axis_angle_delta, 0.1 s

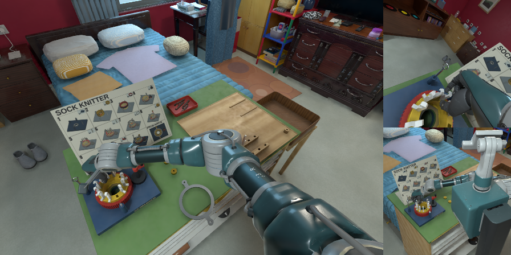R 566 177 95, 3 4 -100, 70 71 5, 11, tips 15 28 125, 15 65 125, 6 43 72, -10 40 64, -21 40 58. Base. Head -20 47. Camera 129 -29 746, 64 -23 -73, -34 -94 0

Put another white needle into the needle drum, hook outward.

position: 0.0 0.0 1.9; gripper: 1.1; thumb: 0.0 0.0 0.0; index: 0.0 0.0 0.0; middle: 0.0 0.0 0.2; ring: 0.0 0.0 0.2; little: 0.0 0.0 0.0
base: 0.0 0.0 0.0
